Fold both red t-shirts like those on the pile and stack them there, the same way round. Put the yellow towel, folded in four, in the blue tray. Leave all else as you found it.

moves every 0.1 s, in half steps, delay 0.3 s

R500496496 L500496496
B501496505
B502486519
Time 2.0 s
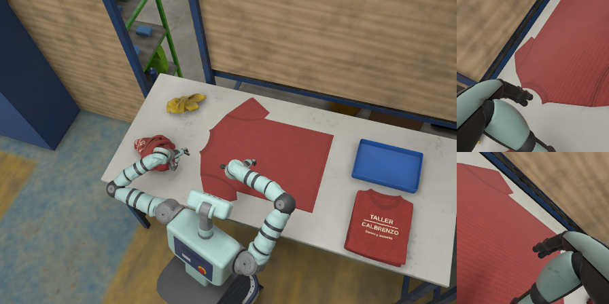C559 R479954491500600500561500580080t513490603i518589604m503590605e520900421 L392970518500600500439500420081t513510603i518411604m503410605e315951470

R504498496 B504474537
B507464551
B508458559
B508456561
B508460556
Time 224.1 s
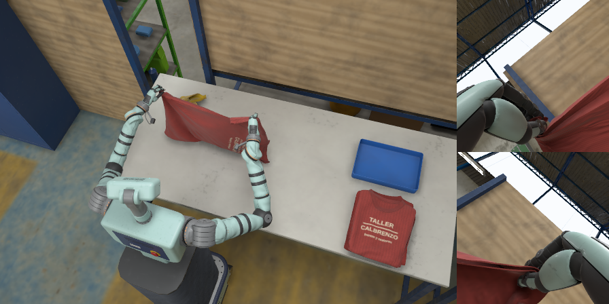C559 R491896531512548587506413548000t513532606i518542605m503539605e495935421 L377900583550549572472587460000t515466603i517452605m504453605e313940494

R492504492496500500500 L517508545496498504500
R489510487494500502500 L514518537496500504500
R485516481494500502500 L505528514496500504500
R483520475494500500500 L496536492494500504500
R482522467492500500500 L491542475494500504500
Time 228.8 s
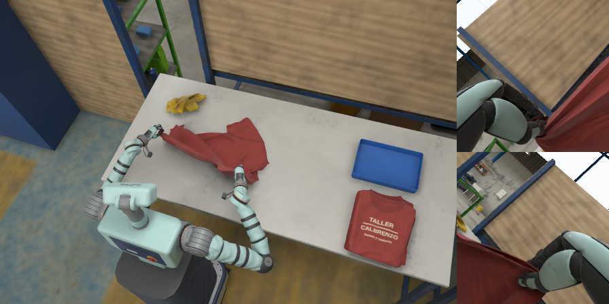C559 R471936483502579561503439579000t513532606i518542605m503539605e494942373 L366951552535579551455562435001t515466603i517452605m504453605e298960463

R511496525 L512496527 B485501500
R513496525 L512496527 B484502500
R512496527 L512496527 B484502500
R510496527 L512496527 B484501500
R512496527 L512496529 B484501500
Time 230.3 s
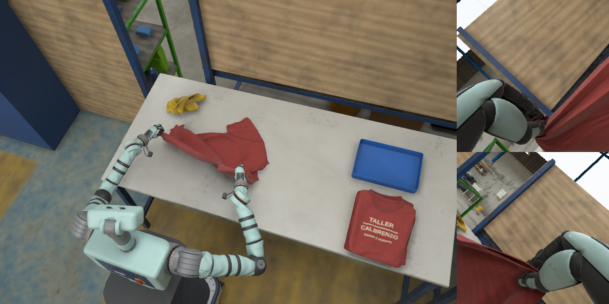C559 R471936483502579561503439579000t513532606i518542605m503539605e487939369 L366950553535579551455562435001t515466603i517452605m504453605e300950458

R505496512 L503498512 B493501500
R504498508 L504498508 B495501500
R502498504 L502496504 B496500500
hold
R500496498 L500496500
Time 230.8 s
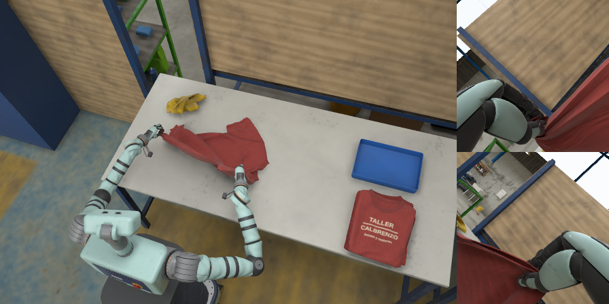C559 R471936483502579561503439579000t513532606i518542605m503539605e485938369 L366951553535579551455562435001t515466603i517452605m504453605e300947457

hold
hold
hold
hold
hold
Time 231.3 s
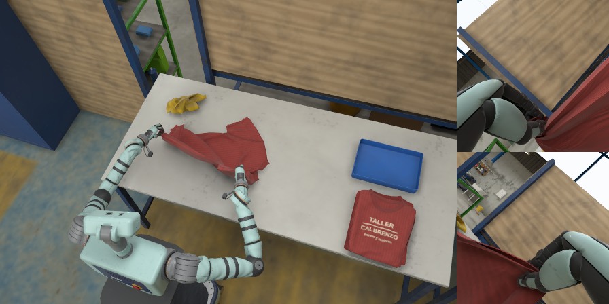C559 R472936483502579561503439579000t513532606i518542605m503539605e484938368 L367951553535579551455562435001t515466603i517452605m504453605e301946456

hold
hold
R493504490498500500500 L494502492
R485512479496502500500 L489510483498498502500
R480520469494502500500 L483518477496498504500
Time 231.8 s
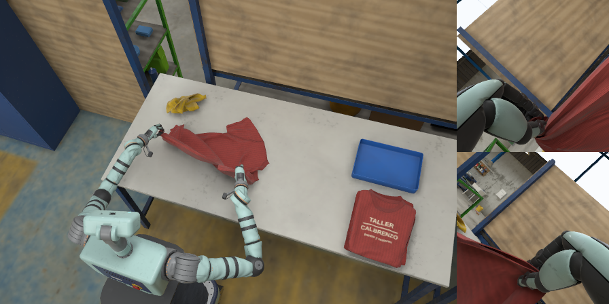C559 R471936482502579561503439579000t513532606i518542605m503539605e484938368 L366950553535579551455562435001t515466603i517452605m504453605e301946456

R476526463494502502500 L480524473494498504500
R476530461492502502500 L480526471494498502500
R476530463492502500500 L480526471496498504500i500511496
R476530463492502500500 L482528473496498504500
R476532463492502502500 L481530475494498504500
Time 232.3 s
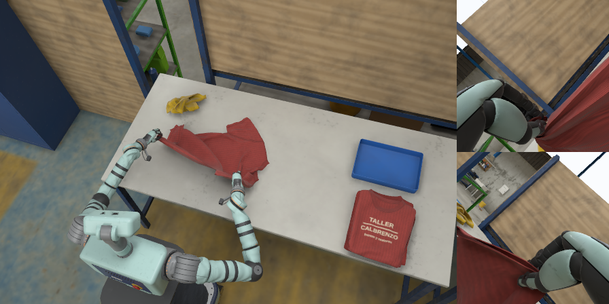C559 R466943474503582557505443582000t513532606i518542605m503539605e482942362 L362957547532582548455558432001t514466603i517452605m504453605e297951451

R478532465492502502500 L481528475494498504500t500487495
R478532465490502499500 L481528475494498504500
R476532465492502500500 L481530477494498504500
R476534465492502502500 L483530477496498504500
R478536467488500501500 L483530477494498504500
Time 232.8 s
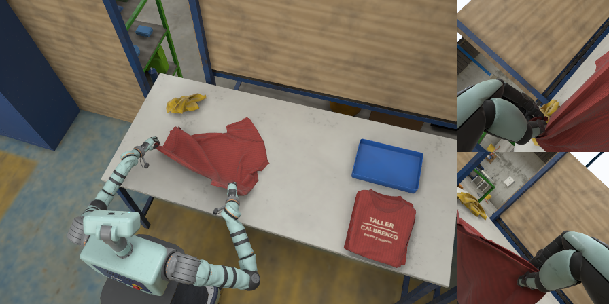C559 R460952464504586550507450586000t513532606i518542605m503539605e479947355 L357966540528585544455553428001t515466604i518453605m504453605e294956445

R480536467486500501500 L483530477494498504500
R480534467488500501500 L483530479494498504500m500504498
R478534469488500501500 L483532479492498506500
R480536469486500501500 L485532481492498506500
R482538469486500501500 L485532481494498504500
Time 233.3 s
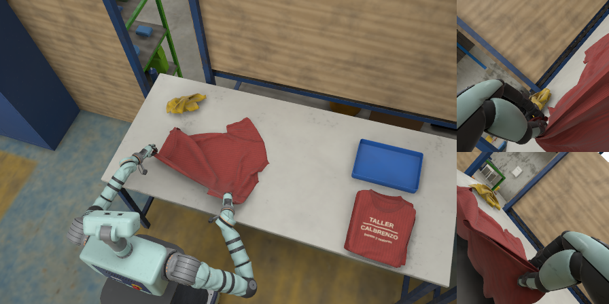C559 R455963455503591541508459591000t513532606i518542605m503540605e475950348 L353975534524588540455547424001t515466604i518453605m504453605e291960439

R482538469486500501500 L485532481494498504500
R482536471486500501500 L485532481492500504500
R485528477490500501500 L489526485494500504500
R489520483492500500500 L492516492496498504500
R494508492 L494506496
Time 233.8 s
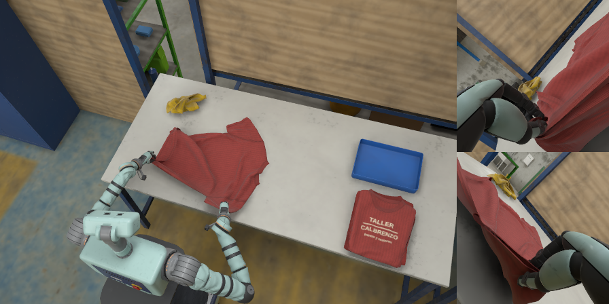C559 R450973447503595530508470595000t513532606i518542606m503540605e473952344 L349984529520591535454540421001t515467604i518453605m504453604e289961436

L498500498500500500500
hold
R498498498
L498496498
hold
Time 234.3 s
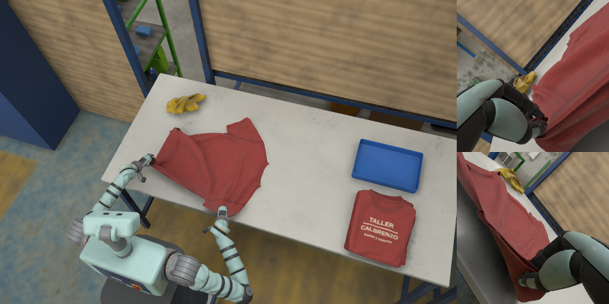C559 R448977445503597526508474596000t513532606i518542606m503540605e471953343 L348988528519593532454537420001t515467604i518453605m504454604e288962434

R500496498 B497500500
B487500500
B472500500
B458501500
B451501500
B452501499
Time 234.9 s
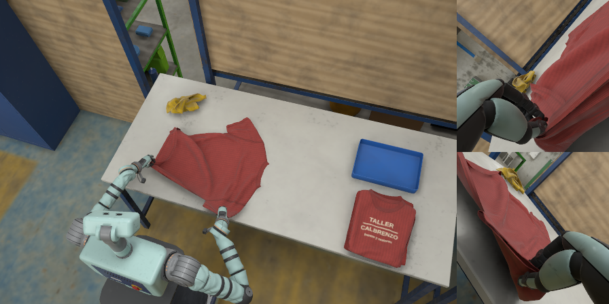C559 R447978441502597525508475596000t513532606i518542606m503540605e469953337 L346989524518593532454537419001t515467604i518453605m504454604e286962428

B460501499
B474500500
B490500500
hold
hold
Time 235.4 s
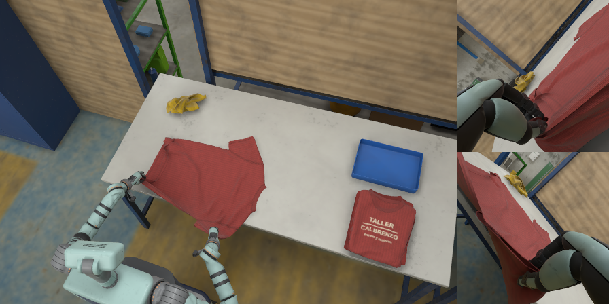C559 R437976415503596527508473596000t513532606i518542606m503540605e461953316 L337986498519592533454539420001t515467604i518453605m504454604e278962407

hold
hold
hold
hold
hold
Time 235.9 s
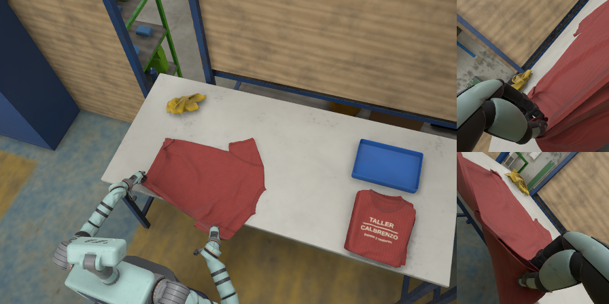C559 R438978418503597525508474596000t513532606i518542606m503540605e461953316 L338988501519593532454537420001t515467604i518453605m504454604e278962407

hold
hold
hold
hold
hold
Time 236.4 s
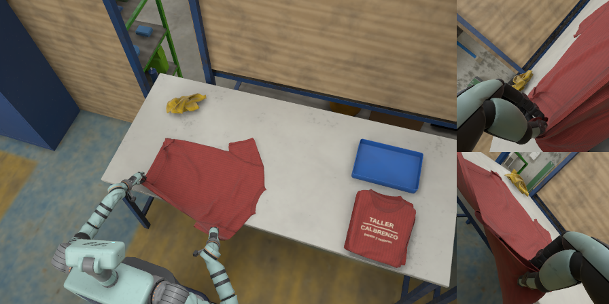C559 R438978418503597526509474596000t513532606i518542606m503540605e461953316 L338988501519593532454537420001t515467604i518453605m504454604e278962407

hold
hold
hold
hold
hold
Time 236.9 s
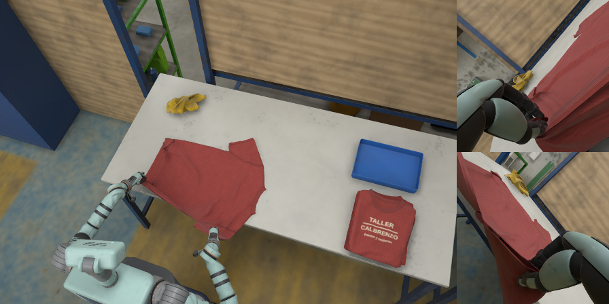C559 R438977418503597526508474596000t513532606i518542606m503540605e461953316 L338987501519593533454538420001t515467604i518453605m504454604e278962407

R500484506
R501470516500502500500 L498498498498500502500
R504458526500504500500 L496500500496500502500
R506450534500504500500 L496500500494500502500
R506452538500504500500 L498500500494500504500
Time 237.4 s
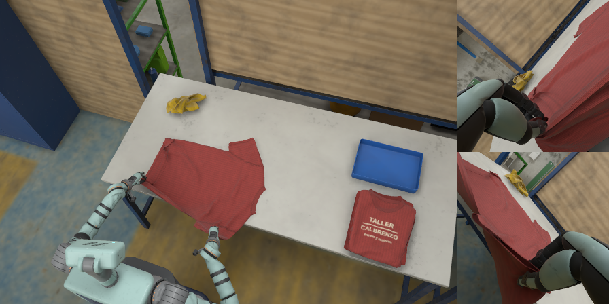C559 R438975420503597526509474596000t513532606i518542606m503540605e462953319 L338988500518593532453537419001t515467604i518453605m504454604e278962407

R506456538500504500500 L498500500496500504500
R506464540500504500500 L498500500496500502500
R508472543502504498500 L498500500496500502500
R509476547502504498500 L498500500
R511480549500504500500 L498502500498500502500
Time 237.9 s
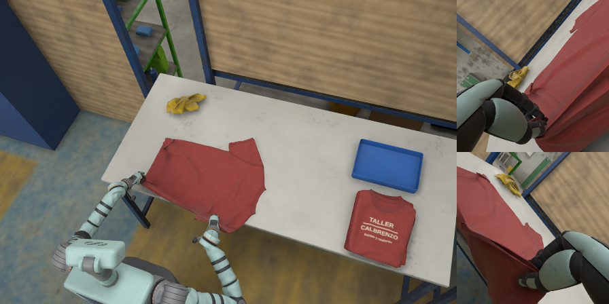C559 R440964429503597525513475596000t513532606i518542605m503540605e464952330 L337989501516595528453532418001t515467604i518453605m504454604e278961409

R511482551500504500500 L500502500496500502500
R513484553502506500500 L500502502496500502500
R515486557502506500500 L500502502498500502500
R515488555500504500500 L500502502498500502500
R511492545500504500500 L500502502498500502500
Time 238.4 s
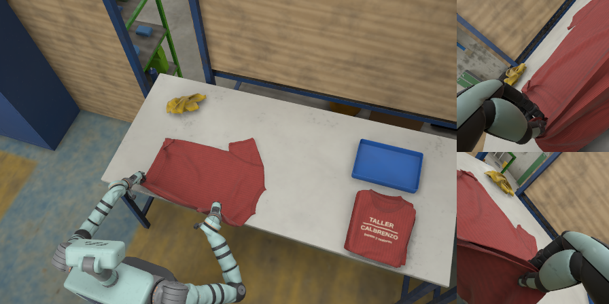C559 R443959445505597525517474595000t513532606i518542605m503540605e463949348 L337990501514596524452528417001t515467604i518453605m504454604e279960411

R506494530 L500500500
R503496512
R500496500
hold
hold
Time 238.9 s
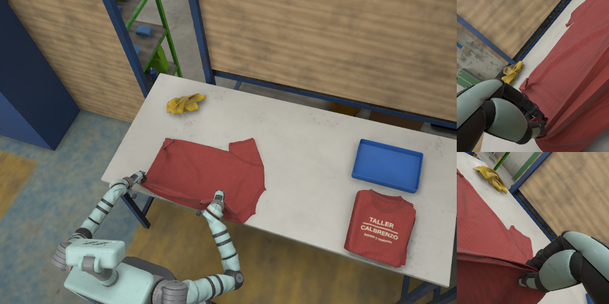C559 R446958456505597525520475595000t513532606i518542605m503540605e462947357 L337991502513596523452526416001t515467604i518453605m504454604e280960412

hold
hold
R500498498 L500498500
R500500498
L500498498
hold
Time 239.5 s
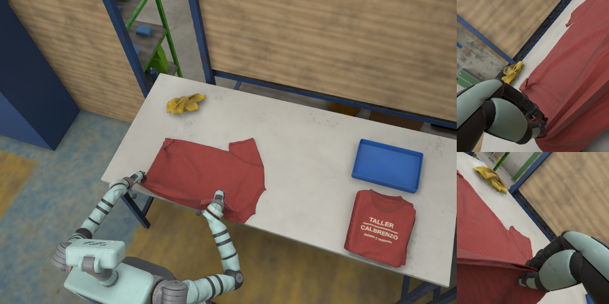C559 R446958456505597525520474595000t513532606i518542605m503540605e462947357 L337991502513596523452526416001t515467604i518453605m504454604e280960412

R500496498
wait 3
L498496498
R498494498e504506506 Le500508504
Re506510508 Le500516506
Re505514510 L500496498e500520508
Re505514512 L500492500500500500500e498518508
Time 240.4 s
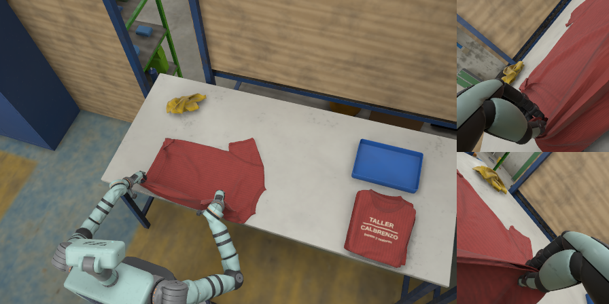C559 R446958456505597525520474595000t513532606i518542605m503540605e462948357 L337991502513596523452526416001t515467604i518453605m504454604e280960412

R500494498e505518512 Le497522510
Re507520514 Le497526510
Re509520517 Le495530512
Re511522519 L500494498e495530514
Re511524521 Le497534514
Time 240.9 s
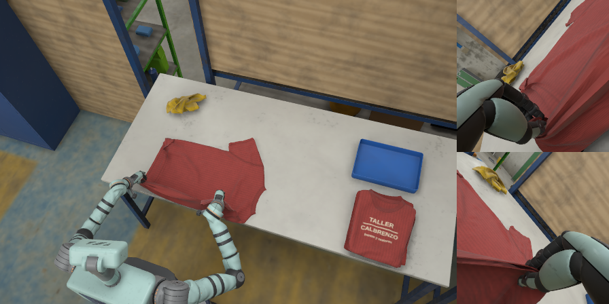C559 R446958456505597525520474595000t513532606i518542605m503540605e463951359 L337991502513597522452526416001t515467604i518453605m504454604e279965413

Re511524523 Le497534516
R500494498e511524523 Le497534518
Re511522525 Le497534518
Re513522525 Le497534520
Re513522525 L498494498e497534522
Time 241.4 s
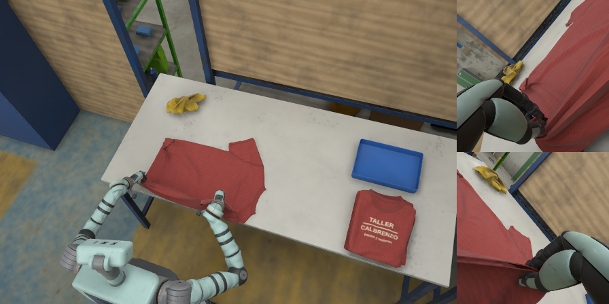C559 R446958456505597525520474595000t513532606i518542605m503540605e467959365 L337991502513597523452526416001t515467604i518453605m504454604e277976417

Re512522527 Le499534522
Re512520527 Le499534524
Re512518527 L500496498e498532526
Re514518527 Le498532526
Re514516527 Le500532526
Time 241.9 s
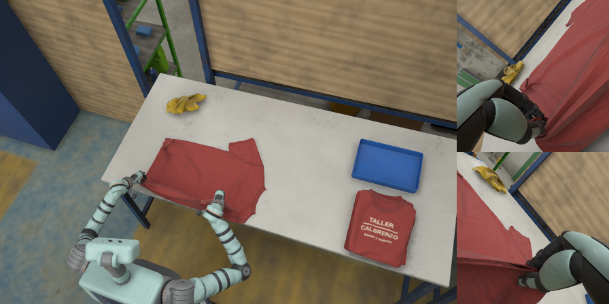C559 R447957456505597525520474595000t513532606i518542605m503540605e470965372 L337991502513597523452526416001t515467604i518453605m504454604e276986423

Re514514527 Le500530528
R500498498e514514527 Le500530528
Re514512527 L500498498e500530530
Re515510525 Le500526530
Re511508521 Le500520526
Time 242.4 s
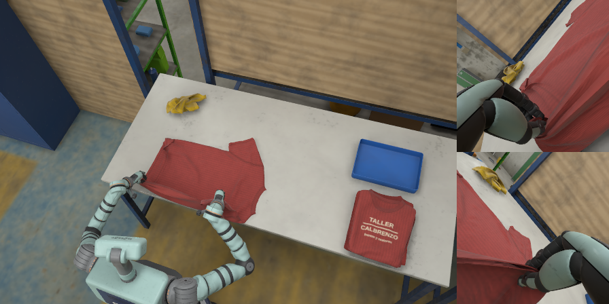C559 R447957456505597525520474595000t513532606i518542605m503540605e474969378 L337991502513597523452526416001t515467604i518453605m504454604e276993428

Re509506517 Le501516520
R498498496e505506512 L498498496e501512516
R498500498e503506510 Le501510512
Re502506508 L500500498
hold
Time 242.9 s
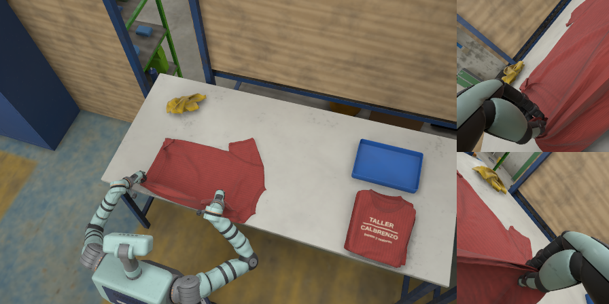C559 R447957456505597525520474595000t513532606i518542605m503540605e478971384 L337991502513597523452526416001t515467604i518453605m504454604e275999436

hold
hold
hold
R500500498
hold
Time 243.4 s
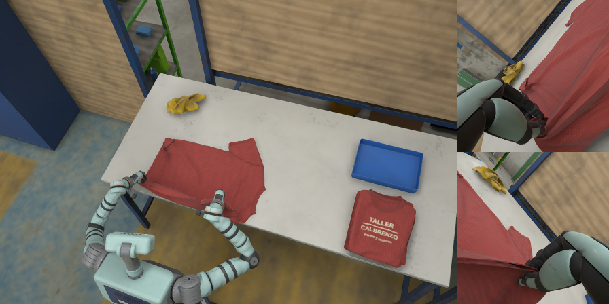C559 R446957456505597525520474595000t513532606i518542605m503540605e479971384 L337991502513597523452526416001t515467604i518453605m504454604e275999437

hold
hold
R503502514 L500500500498500500500
R508506531498502500500 L500502500496498502500
R513512547496502500500 L500504502496498504500
R517518557496504500500 L502504504496498504500
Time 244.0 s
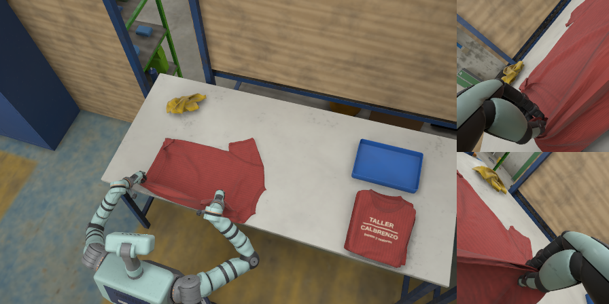C559 R447958457505597525520474595000t513532606i518542605m503540605e479971384 L337991502513597522452526416001t515467604i518453605m504454604e275999437

R517522559496504500500 L502506504494498504500
R515524557496502502500e468518532 L502506504494498504500
R515528555496502502500 L500504504494498504500
R515530553498504500500 L500504504494498504500
R513530549498504500500 L502506502494498504500
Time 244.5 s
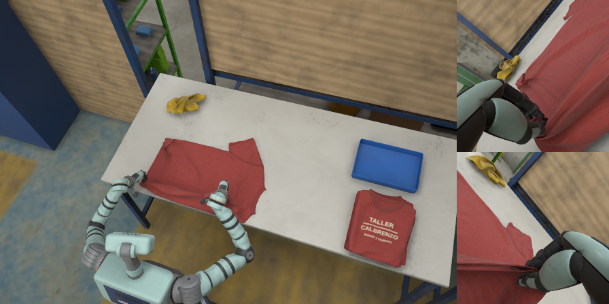C559 R451964473505598520523479595000t513532606i518542606m503540605e472974393 L337994504509598517453520414001t515467604i518453605m504454604e277999439

R511532545498504500500 L502506502494498504500
R512536543496504500500 L502504504494498502500
R512538541496504502500 L502504504494498504500
R512540539498506502500 L500506504492498504500
R510546537498506500500 L500506504492496504500
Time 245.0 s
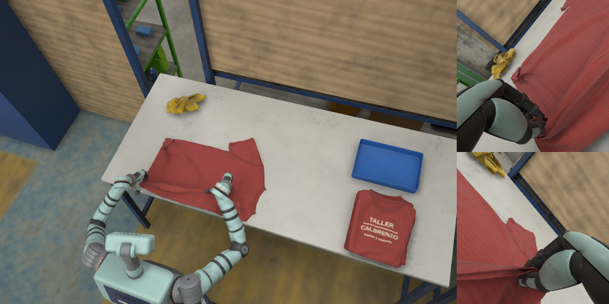C559 R455972486505599516526483595000t513532606i518542606m503540605e467975398 L337996505506599512454513412001t515467604i518453605m504454604e278998441

R510550535496506500500 L502504502494496504500
R508554533496504502500 L500506502494498504500
R508556531496504502500 L500506504494498504500
R508556527498506502500 L500506504494496504500
R505546520498504500500 L502504502494498502500
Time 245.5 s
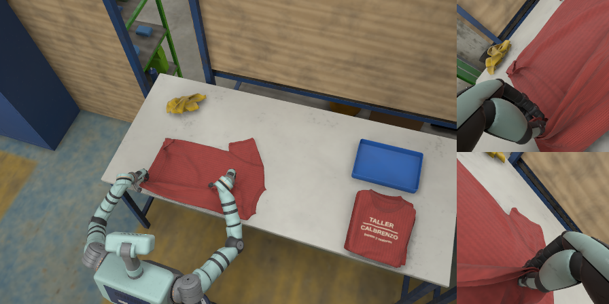C559 R458986497504599511531488594000t513532606i518542606m503540605e461976403 L338998506502600505456506410001t515467604i518453605m504454604e280996443

R503532512498502500500 L502502500496498502500
R502514502500502500500
L498496498
hold
R500496498
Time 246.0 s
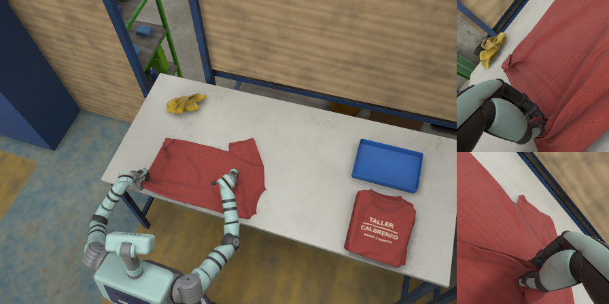C559 R460999503503600508534491594000t513532606i518542605m503540605e456977406 L338999508500600500458500409001t515467604i518453605m504454604e281995445

hold
hold
hold
hold
hold
hold
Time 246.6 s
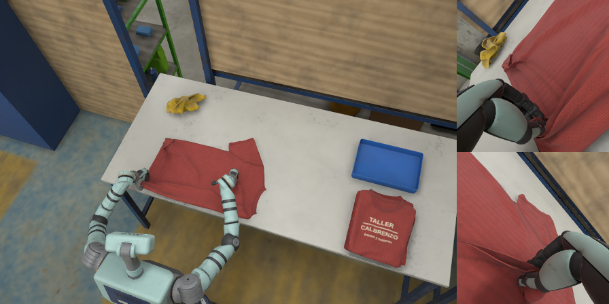C559 R460999503504600508534491594000t513532606i518542605m503540605e456977406 L337999508500600500458500409001t515467604i518453605m504454604e281995445

R502502500 L502500502
R504506504 L502504504
R504508506 L502506504500498500500
R504508506 L502506504
L500502502500498500500
L500498500
hold
